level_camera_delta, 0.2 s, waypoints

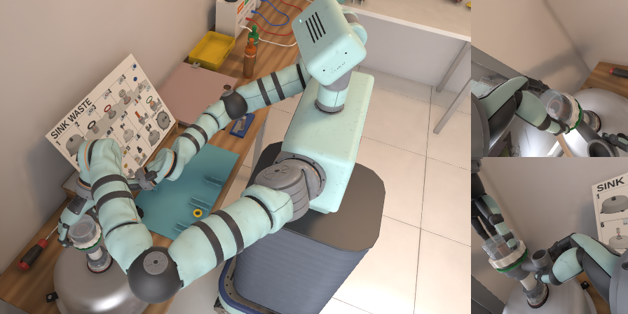R -281 832 477, -33 42 -84, -93 0 37, 24, tips 13 17 105, 18 52 105, 3 54 105. L -309 775 402, 0 100 0, 56 0 83, 66, tips 13 -1 105, 20 -78 105, 5 -79 106. Base. Camera 1839, 5 77 63, 100 -6 0

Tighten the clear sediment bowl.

R500500500500500500485t501513498i499492497m500496498 L500500500500500500494t500497500i500504500m500504500 B500500500
